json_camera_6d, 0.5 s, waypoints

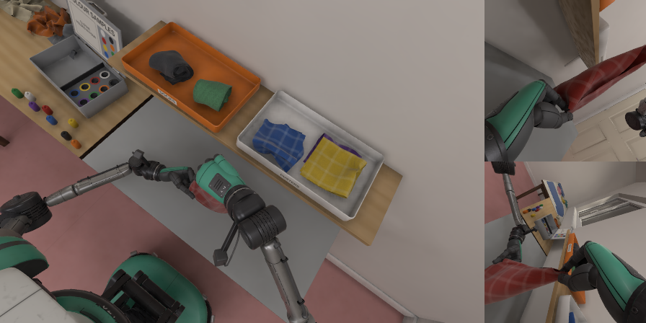R -65 27 615, -2 -18 98, -82 -56 -12, 0, tips 14 39 125, 17 53 126, 6 45 63, -10 43 56, -22 42 51. L -155 102 829, 56 75 -36, -82 47 -31, 0, tips 15 -40 125, 17 -53 126, 6 -45 63, -10 -42 56, -22 -42 51. Base. Camera 978, 11 -39 -91
{"right": {"position": [-0.065, 0.027, 0.615], "rotation": [-0.574, 0.807, 0.139, -0.819, -0.561, -0.122], "gripper": 0.000, "thumb": [0.014, 0.039, 0.125], "index": [0.017, 0.053, 0.126], "middle": [0.006, 0.045, 0.063], "ring": [-0.010, 0.043, 0.056], "little": [-0.022, 0.042, 0.051]}, "left": {"position": [-0.155, 0.102, 0.829], "rotation": [0.060, -0.468, -0.882, -0.824, 0.475, -0.308], "gripper": 0.000, "thumb": [0.015, -0.040, 0.125], "index": [0.017, -0.053, 0.126], "middle": [0.006, -0.045, 0.063], "ring": [-0.010, -0.042, 0.056], "little": [-0.022, -0.042, 0.051]}, "base": [0.000, 0.000, 0.000]}

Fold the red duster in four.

{"right": {"position": [-0.065, 0.027, 0.615], "rotation": [-0.574, 0.807, 0.139, -0.819, -0.561, -0.122], "gripper": 0.000, "thumb": [0.019, 0.070, 0.111], "index": [0.023, 0.022, 0.110], "middle": [0.006, 0.045, 0.063], "ring": [-0.011, 0.042, 0.056], "little": [-0.022, 0.042, 0.051]}, "left": {"position": [-0.159, 0.102, 0.828], "rotation": [0.059, -0.469, -0.881, -0.825, 0.474, -0.307], "gripper": 0.000, "thumb": [0.019, -0.072, 0.110], "index": [0.023, -0.023, 0.110], "middle": [0.006, -0.045, 0.063], "ring": [-0.011, -0.042, 0.056], "little": [-0.021, -0.042, 0.051]}, "base": [0.000, 0.000, 0.000]}
